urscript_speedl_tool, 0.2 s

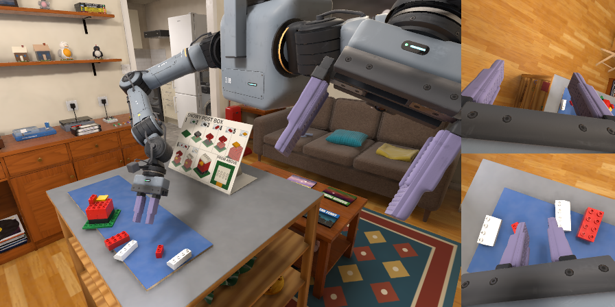R -257 445 609, -15 78 -61, -97 0 24, 30. L 94 100 202, -53 80 -27, -77 -32 55, 94. Base. Camera 551, -1 38 93, 100 2 0

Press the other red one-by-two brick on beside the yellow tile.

speedl(in_tool([-0.001, -0.137, 0.070, 0.43, -0.01, -0.55]), a=5) # right
rq_move(175) # right
speedl(in_tool([0.000, 0.000, 0.000, 0.00, 0.00, 0.00]), a=5) # left
rq_move(0) # left
set_base([0.000, 0.000, 0.00])
